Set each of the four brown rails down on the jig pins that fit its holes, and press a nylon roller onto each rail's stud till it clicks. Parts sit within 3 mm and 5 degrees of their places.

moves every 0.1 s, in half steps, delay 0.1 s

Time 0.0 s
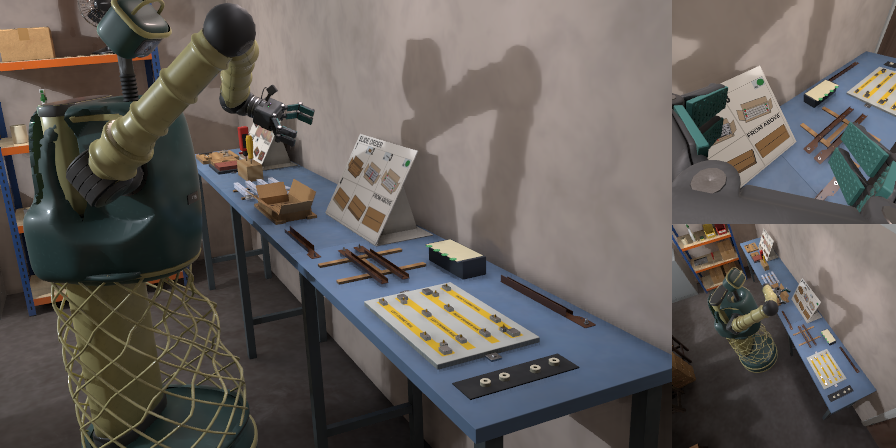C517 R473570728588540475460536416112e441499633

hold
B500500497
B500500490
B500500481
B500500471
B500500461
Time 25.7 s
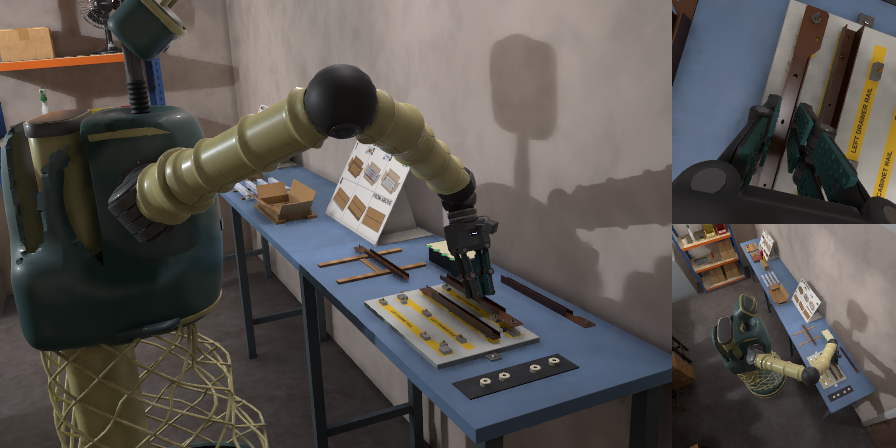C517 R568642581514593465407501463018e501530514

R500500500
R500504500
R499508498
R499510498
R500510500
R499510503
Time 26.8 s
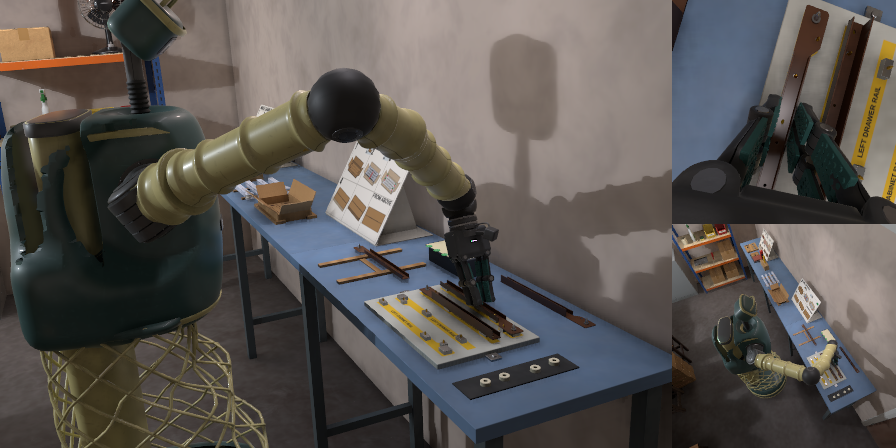C517 R568645581514593465407500463018e502531514

R500502500500500500514
R499494503500500500525
R498464504500498500500
R495432511500494500500
R484422533500476500500
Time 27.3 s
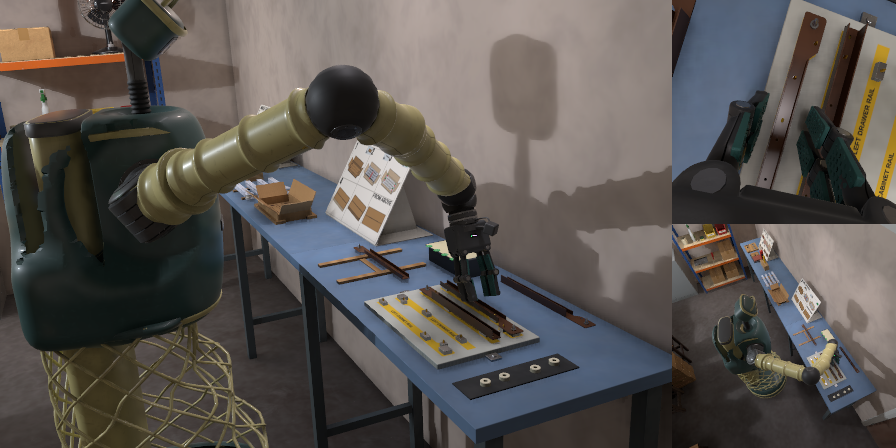C517 R568638582515593465408500461044e500528513

R473432560500456500500
R468456578499440498500
R464482585500430500500e499490506
R466496584500424500500e503502501
R470500579500420500500
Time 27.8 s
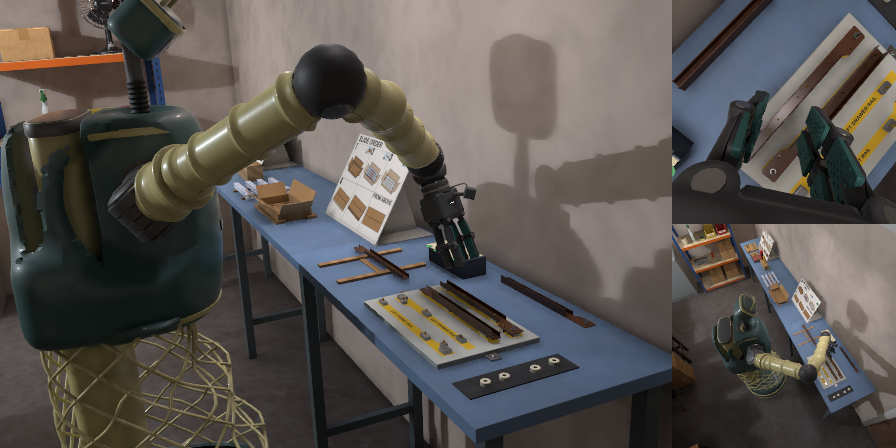C517 R559628602532592479444500417044e497522515

R467500576500420500500
R466500574501420502500
R468500573501418502500
R468500570503418501500
R466500570503418501500
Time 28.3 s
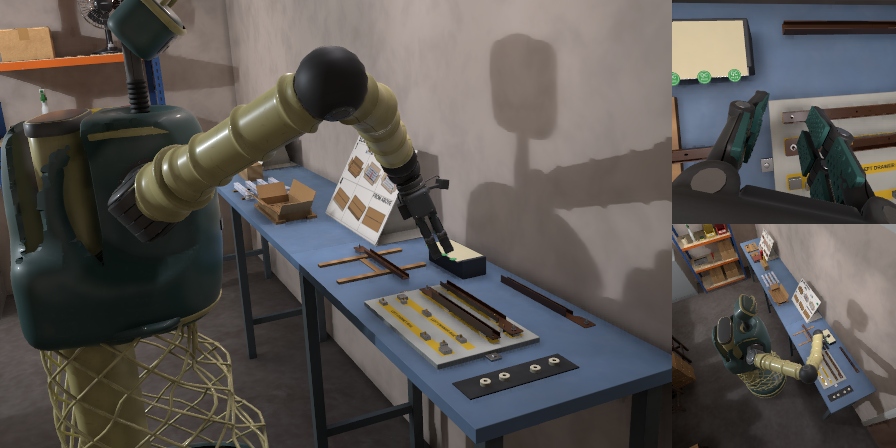C517 R550628622537593506518500402044e497523514

R463500569502418499500e507522493
R463502569500418500500e512526496
R463502569501418502500
R460500569501418502500
R456500569503420501500
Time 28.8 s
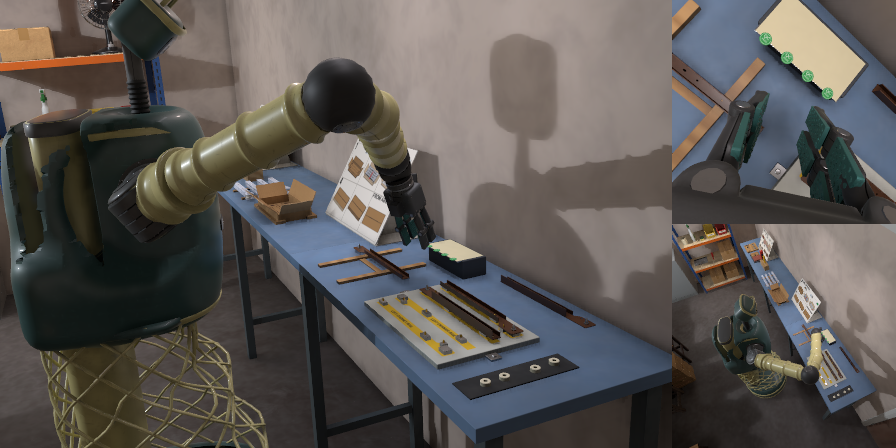C517 R540628641522593530582499443044e501528515

R454500571503420501500
R453502573501420502500e538546530
R450502578501422502500e544550543
R445504582501424502500
R450514578501436502500
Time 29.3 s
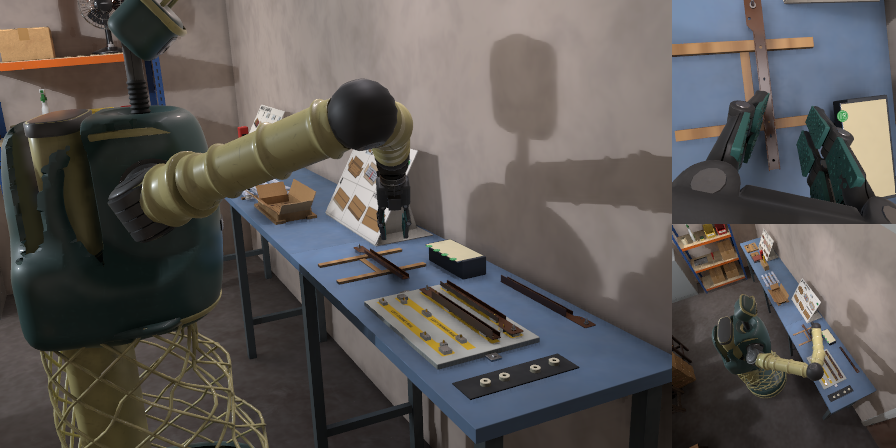C517 R526628662495593537599500514044e512539526

R456528569501452502500
R472540544501472502500
R486544519
R496528505502498499500
R498510501
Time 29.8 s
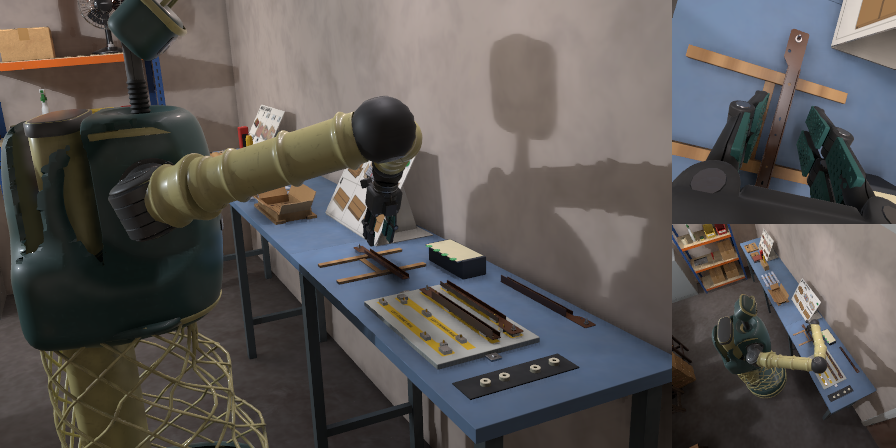C517 R519637672486592535593500537044e518546538

R500500500500500500500
hold
R500504500
R500526500
R501548502
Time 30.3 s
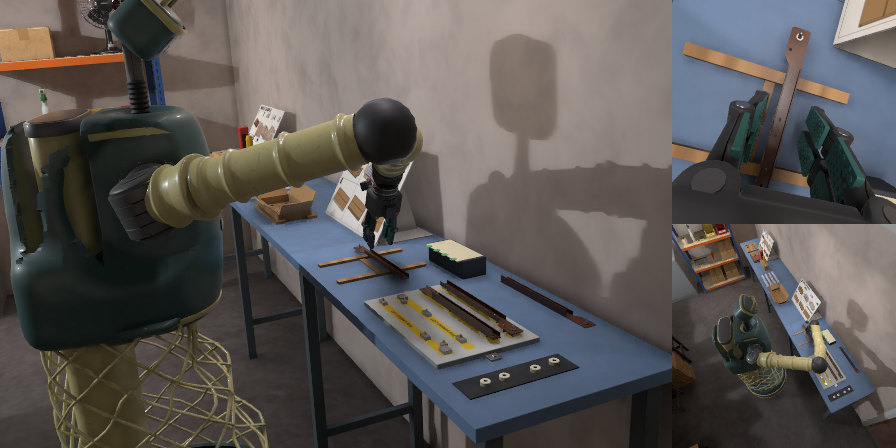C517 R519639672486592535593500537044e519547538

R501552502
R500542500
R499522498
hold
hold
